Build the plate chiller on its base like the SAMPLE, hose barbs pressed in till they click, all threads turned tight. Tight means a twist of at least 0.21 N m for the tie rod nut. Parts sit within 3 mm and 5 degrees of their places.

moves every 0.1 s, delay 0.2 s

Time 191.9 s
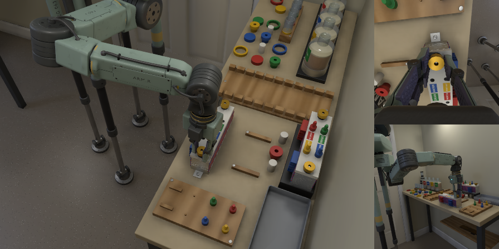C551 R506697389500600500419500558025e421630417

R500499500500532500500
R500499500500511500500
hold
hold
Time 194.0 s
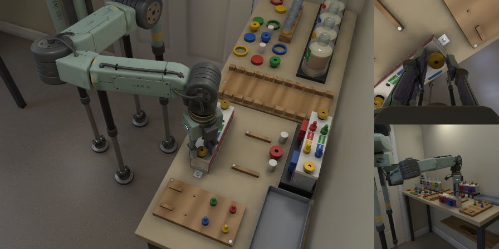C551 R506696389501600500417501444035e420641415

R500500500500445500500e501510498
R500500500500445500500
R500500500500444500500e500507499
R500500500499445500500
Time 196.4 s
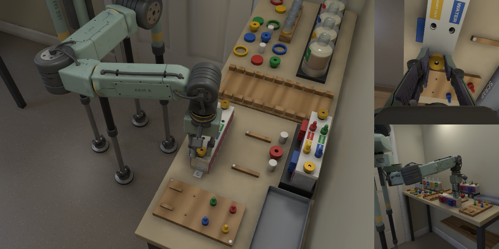C551 R506696389500600500595500469025e420647414

R499500499500556500500
R498500499500555500500e498490503
R498500500500556500500
R498500500501556500500e500487503
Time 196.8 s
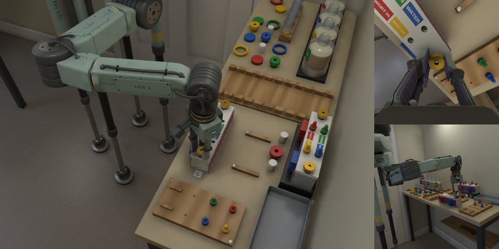C551 R507697389500600500541500409025e420642414

R498500500501555500500
R498500500501556500500e500486504
R498499500501555500500
R498499500501555500500e501486504
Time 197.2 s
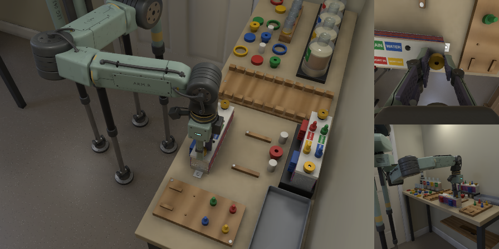C551 R507697389501600500460500408025e420637415

R498499500501556500500
R499499501501555500500e502485504
R499499501501556500500e500497501
R499499501501555500500
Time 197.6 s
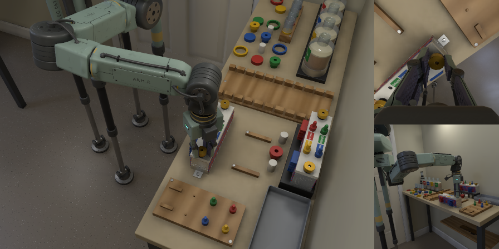C551 R506697388500600500405500468025e420631417

R499499501501555500500e500498501
R499499501501556500500e499504499
R499499501501555500500
R499499501501552500500
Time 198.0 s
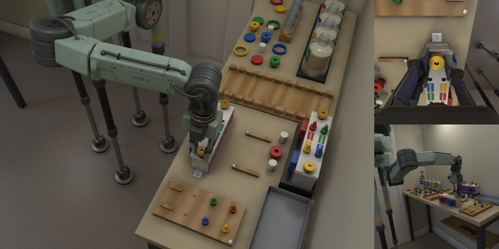C551 R506697388500600500413500549025e421629418

R499499500500532500500
hold
hold
hold
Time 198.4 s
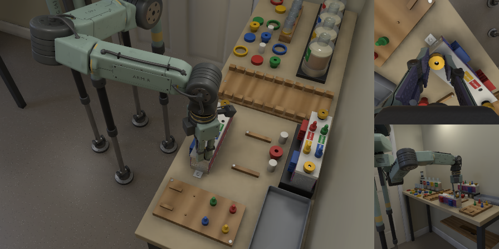C551 R506697389500600500464500593025e421629418

R500499500500477500510e498505499
R500499500500454500500
R500499500500445500500e498514496
R499499500500444500500
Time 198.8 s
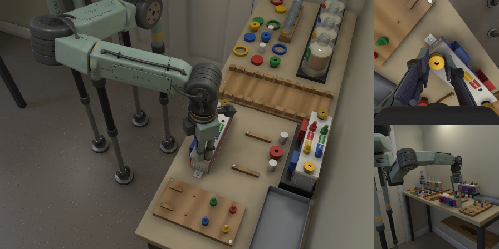C551 R506697389500600500453500588025e421629418

R499499501500445500500e498513497
R500500500500446500500
R501500500500446500500e500512497
R500501500500445500500
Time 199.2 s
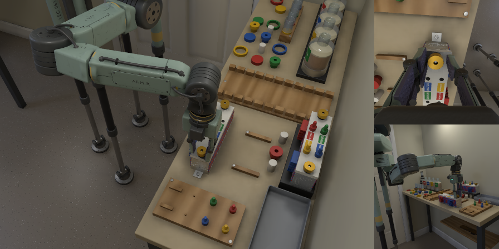C551 R506696389500600500403500524035e420636416

R500500500500445500500e499510498
R500500500500444500500
R500500500499446500500e501509498
R500501500499446500500
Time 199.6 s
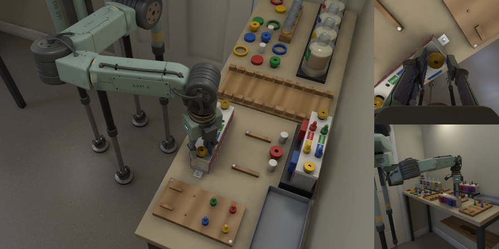C551 R506696389501600500417501445035e419641415

R500500500500444500500e501509498
R500500500500445501500
R500500500500445500500e502508498
R500500500500445500500
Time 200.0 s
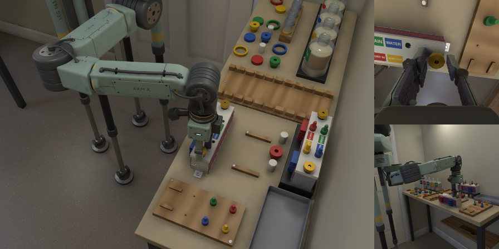C551 R506696389501600500485500401035e420646414

R500500500499445500500e500507499
R501501500499445500500
R500500500500444500500e501506499
R500500500500445500500
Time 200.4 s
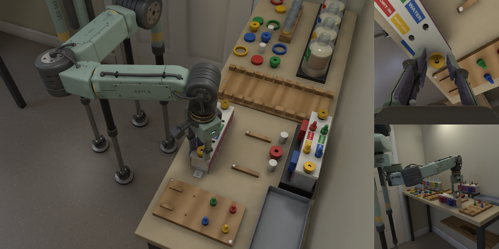C551 R506696389500600500562500422035e420649413

R500500500500445500500e499495501
R500500501500445500500e498488502
R500499500500445500500e499494501
R500500500500446500500
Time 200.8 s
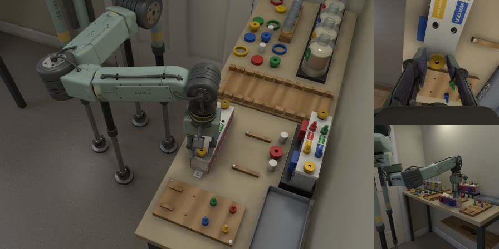C551 R506697389500600500600500494035e420651413

R500500500500445500500e500508499
R500500500500452500465
R500500500500493500500e500500500
R500500500500534500500
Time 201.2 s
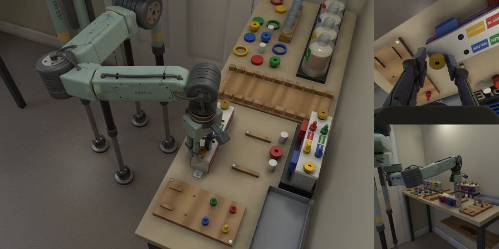C551 R506696389500600500570500571035e420651413

R500500500500552500500e497492502
R500500499500555500500
R499500499500555500500e498491502
R499500499500555500500
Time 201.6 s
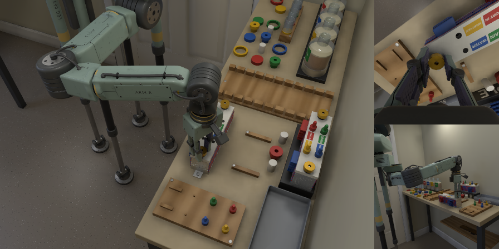C551 R506697389500600500587499549026e420650413

R499500499500556501500e498490502
R499500499500556501500
R498499499500556501500e499490502
R498499499500555501500e500488502
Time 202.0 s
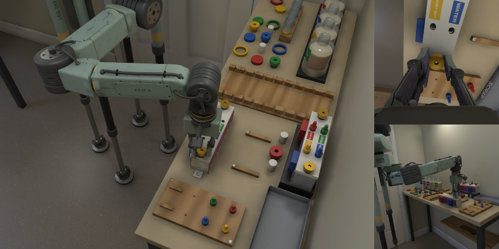C551 R507697389501600500595499469025e420646414

R498499499501556501500
R498499500501557500500e499488503
R498499500501557500500
R498499500501555501500e500486503
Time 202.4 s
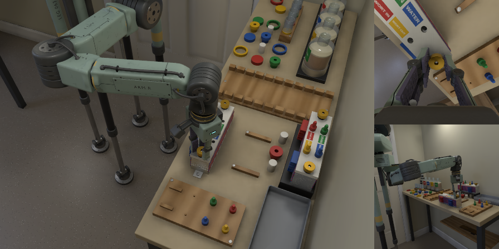C551 R507697389501600500541499409025e420643414

R498499500501555501500
R498499500501554501500e501486503
R498499501501556500500
R498499501501556500500e502485504
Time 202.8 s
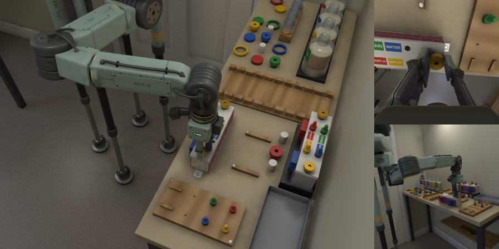C551 R507697388501600500459500409025e420637415

R498499501501555500500
R499499501501556500500
R499499501501556500500e501499500
R499499501501555500500
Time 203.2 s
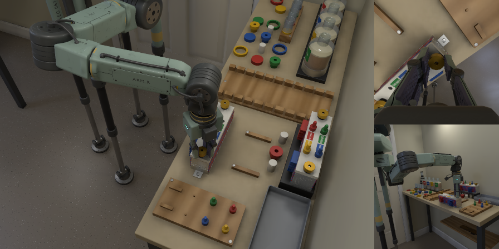C551 R506697388501600500405501469025e420631417

R499499501501555500500
R500499501501556500500e500501500
R500499501501556500500
R500499500501551500500
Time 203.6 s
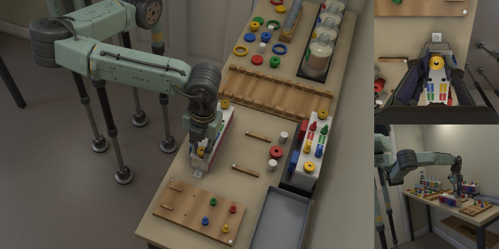C551 R506697388500600500413501549025e420629418

R500499500500531500500
R500499500500512500500
hold
hold
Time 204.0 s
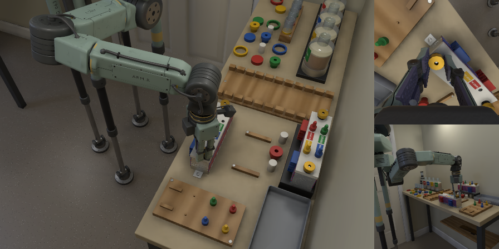C551 R506697389500600500464500593025e421628418

R500499500500477500510
R500499500500453500500e499511496
R500499500500445500500
R500499500500446500500e499513496
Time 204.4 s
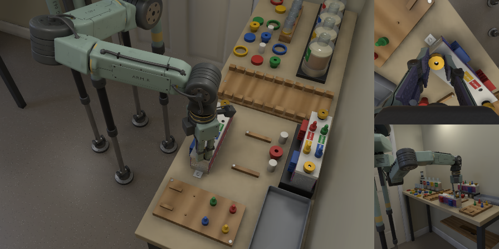C551 R506697389500600500454500589025e420630418

R500500500500446500500
R500500500500445500500e499513497
R500501501500446500500
R500501500499445501500e501511497
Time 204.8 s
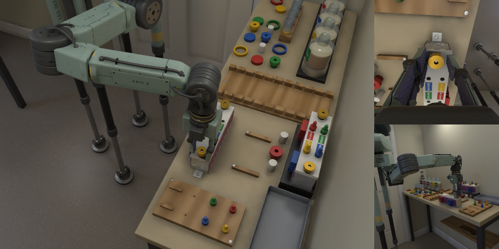C551 R506696389501600500403501525035e420636416

R500500500499445500500
R500499500500445500500e500509498
R500500500500445500500
R500500500500444500500e501508498
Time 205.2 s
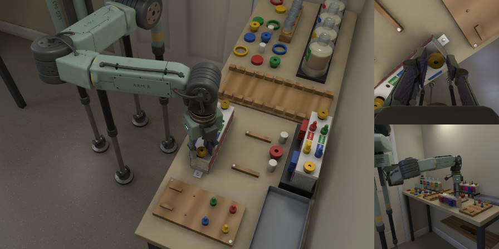C551 R506696389501600500416500446035e419641415

R500501500500444500500
R500500500499446500500
R500500500499445500500e502509498
R500500500500445500500
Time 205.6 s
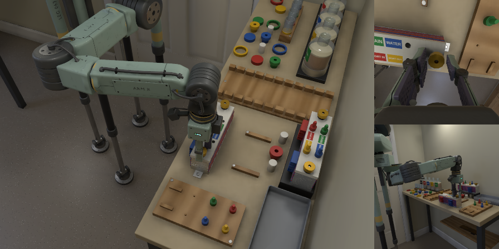C551 R506696389501600500484500401035e420646414

R500500500500445500500e501505499
R500501500500446500500
R500500500499446500500e501506499
R500500500499445500500
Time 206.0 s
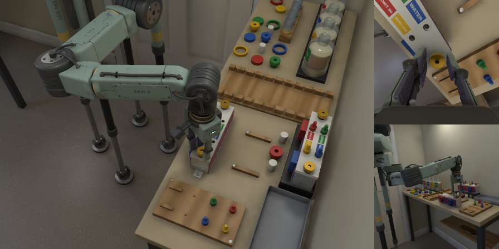C551 R506696389501600500563500422035e420649413

R500500500500444500500e501496500
R500500500500446500500e498488502
R500499500500445500500e499494501
R500500500500445500500
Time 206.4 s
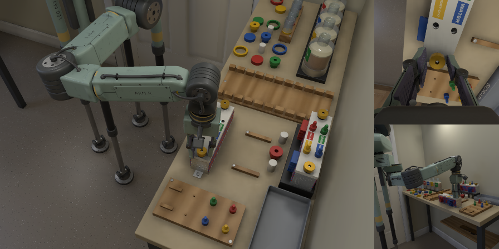C551 R506697389500600500600500495035e420651413

R500500500500444500500e500508499
R500500500499453500465
R500500500500491500500e500500500
R500500500500532500500
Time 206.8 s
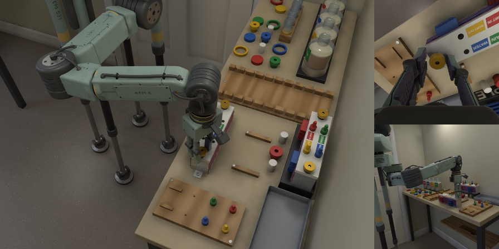C551 R506696389500600500571500570035e420651413

R500500499500550500500e500491501
R500500499500554500500
R499500499500554500500e500493501
R499500500500555500500
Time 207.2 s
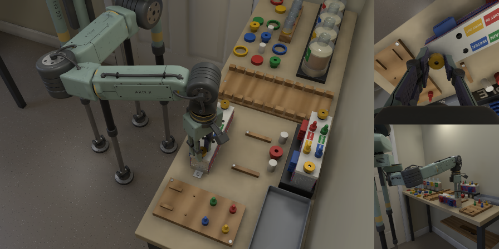C551 R506696389500600500586499551027e420650413

R499500500500555501500e498490502
R499500500500554501500
R499500500501554500500e499490502
R499500500501555500500
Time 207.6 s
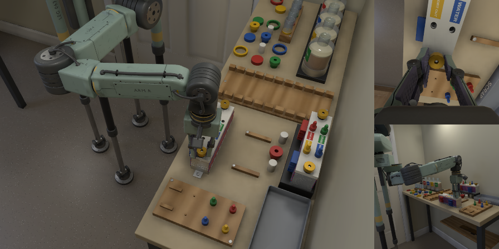C551 R506696389501600500596499471025e420647414

R499500501500553500500e500490502
R499500501500553500500e500487503
R500500500500554500500
R500500500501554500500e502488502
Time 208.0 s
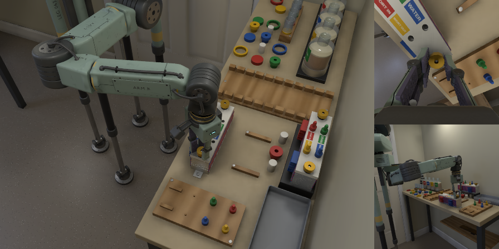C551 R506697389501600500545500411025e419643414

R500499500501554500500
R500499500500555500500e501487503
R500499500500554500500
R500499500500553500500e501485504
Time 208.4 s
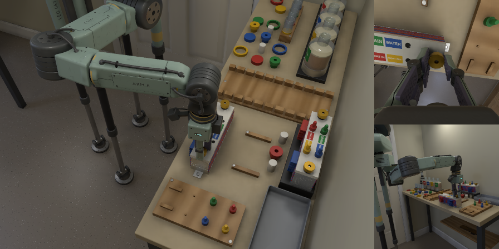C551 R506697389501600500465500406025e420638416

R500499499501554500500
R500499499501554500500e502485504
R500499499500553500500e501493502
R499499499500554500500e499501500
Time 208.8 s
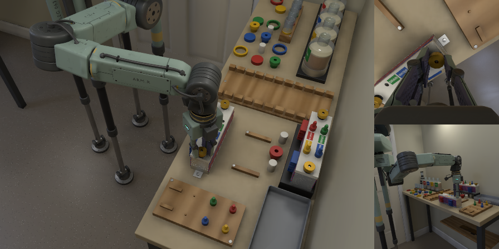C551 R506697389500600500408500461025e420632417

R499499499500555500500
R499499499500554500500e500503499
R499499499500545500500
R499499499500538500500
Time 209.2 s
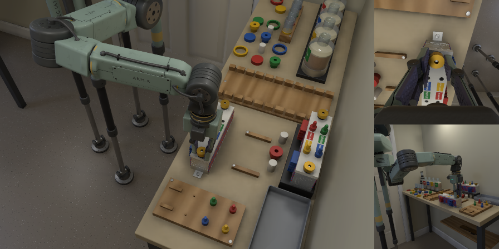C551 R506697389501600500409500541025e420630418

R499499499500534501500
R498499499500531501500
R498499499500520501500
hold
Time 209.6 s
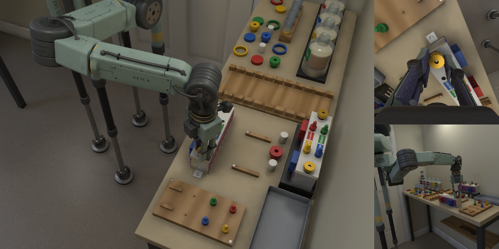C551 R507697389501600500448500585025e421629418

hold
R498499499500511501500
R498499499500521501500
R498499500500516501500
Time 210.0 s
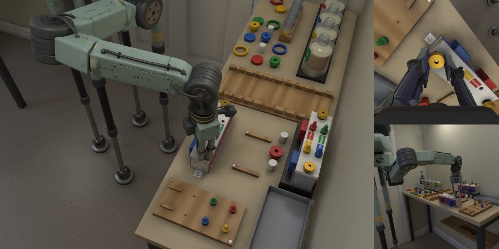C551 R507697389501600500463500593025e421628418

hold
hold
R498499500500511500500e501494502
R498499500500521500500
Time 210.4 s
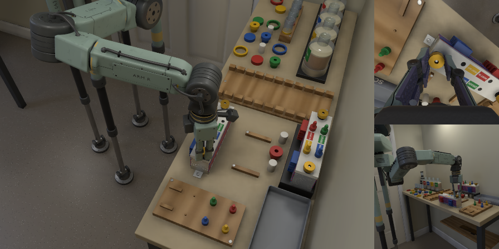C551 R507697389501600500482500598025e421627418

R498499500500515501500
R498499500500505501500
hold
hold
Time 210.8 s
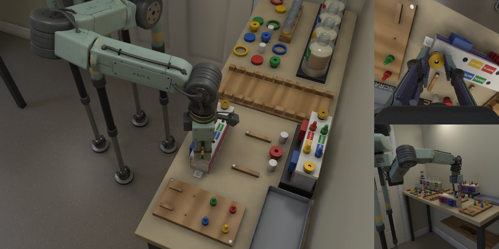C551 R507697389501600500501500600025e421625419

R500500500500500500500
hold
hold
hold
R500500500
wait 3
R499500500500477501510
R498499500500454501500e497513496
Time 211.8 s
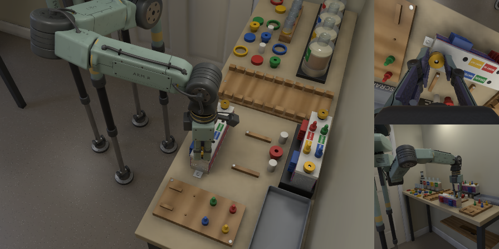C551 R507697389501600500502500600025e421625419

R499499500500447500500
R500500500500446500500e497514496
R500500500500445500500
R500500500500446500500e498513497
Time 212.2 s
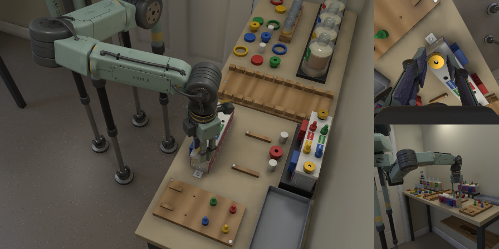C551 R506696389501600500442500581035e420630417

R500500500500446500500
R500500500500446500500e500512497
R500500500500446500500
R500500500499445500500e500512497
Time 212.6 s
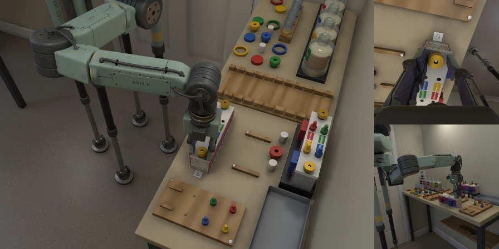C551 R506696389501600500401501513035e420636416

R500500500499446500500
R500500500500445500500e500509498
R500501500500446500500
R500500500500447500500e501508498
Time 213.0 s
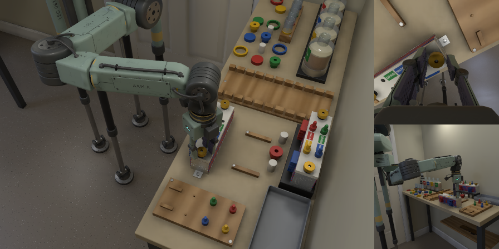C551 R506696389501600500424500435035e419642415

R500500500500446500500
R500500500499452500465
R500501500499485500500e500501500
R500500500500520500500
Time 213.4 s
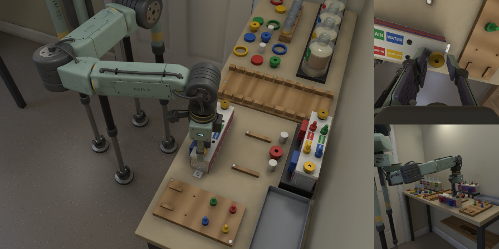C551 R506696389501600500494501400035e420646414

R500499500500537500500
R500500500500539500500e501492501
R500500500500539500500
R499500501501540500500e500490502
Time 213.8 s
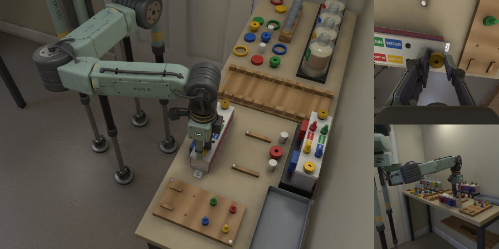C551 R506696389501600500467500405026e420646414

R500500501501538500500
R500500500500535500500
R500500500500533500500
R500500500500531500500e500491502
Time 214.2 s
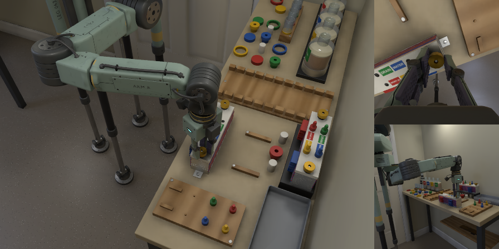C551 R506697389500600500421500438025e420642415

R500500499500520500500
hold
hold
R500500499500502500511
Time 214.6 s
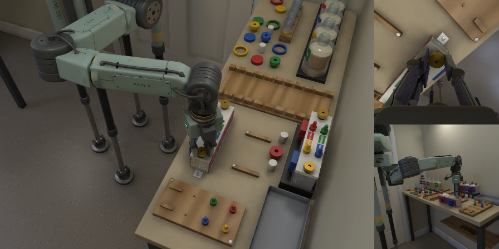C551 R506697389500600500405500469026e420639415

hold
hold
hold
R500498500
